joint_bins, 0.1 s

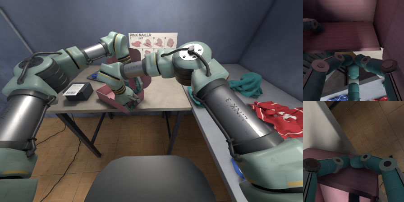R joints 109 -11 -110 75 -111 97 118, 519 107 883, 26 -16 -95, -41 87 -26, 15, tips 0 -15 143, 8 -2 139, -20 13 145. L joints 102 20 -91 65 -100 109 7, 575 68 956, -13 -29 -95, 99 -9 -11, 5, tips 0 11 146, 9 -5 146, -9 -5 146. Torso joints 248. Base. Camera 110 0 1290, 74 -2 -67, -2 -100 0

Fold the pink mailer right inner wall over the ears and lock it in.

128 128 128 129 128 128 128 0 128 128 128 128 128 128 129 127 127 128 128 128 129 128 128 128 12 128 128 128 128 128 128 128 128 128 128 128 128 128
